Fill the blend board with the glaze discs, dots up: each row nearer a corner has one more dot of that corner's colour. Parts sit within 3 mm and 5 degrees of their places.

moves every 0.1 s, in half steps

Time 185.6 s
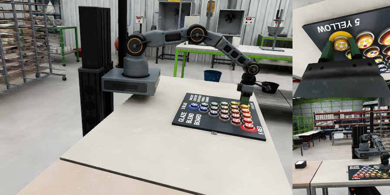C520 R638610538500600500469500405043e563521547

R500484500500500500508
R497466499500500500540
R488444501500500500540
R477430501500500500540
R456420506500500500540
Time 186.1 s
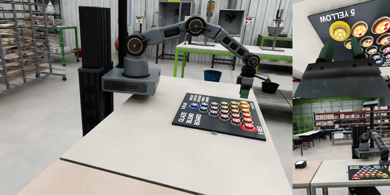C520 R635597538500600500469500405056e561512547

R432420509500500500540
R414428512500500500533
R407438512
R417456509
R435470507
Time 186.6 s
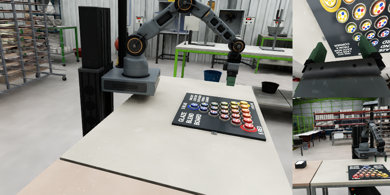C520 R614582541501600500469500405094e545486549

R463486503
hold
hold
hold
hold
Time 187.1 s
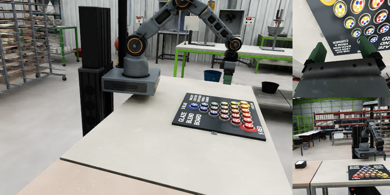C520 R611581541500600500469500405094e542482549

hold
hold
hold
hold
hold
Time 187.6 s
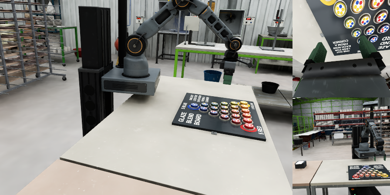C520 R611581541500600500469500405094e542482549

done
